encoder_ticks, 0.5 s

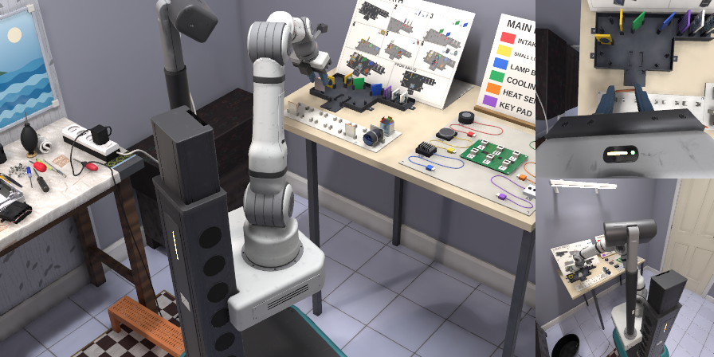R joints -45 11 104 -15 41 32, 482 356 905, 41 17 -90, 37 -93 0, 35. Torso joints 273. Base. Camera -693 -1308 1968, 41 71 -57, 84 -54 -7
1540,2178,3235,1875,2515,2415,35,273,0,0,2048

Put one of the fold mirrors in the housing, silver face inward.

1610,2355,2979,2103,2565,1928,29,273,0,0,2048
